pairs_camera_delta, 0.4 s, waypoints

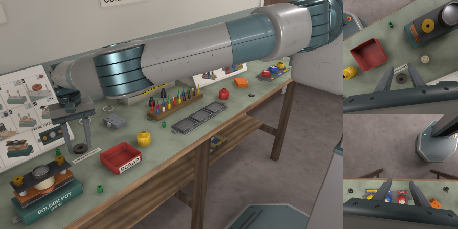R 644 -272 1470, 0 86 51, -78 32 -54, 62. L -308 107 945, 0 85 52, -88 25 -40, 50. Base. Camera 651, 0 -86 -52

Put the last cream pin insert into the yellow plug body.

R: position x=+0 y=+0 z=+0 rotation rx=-0.1 ry=+0.0 rz=+0.0 | L: position x=-86 y=+33 z=-43 rotation rx=-0.4 ry=+1.8 rz=+1.5 | base forward=+0 left=+0 turn_left=+0.0
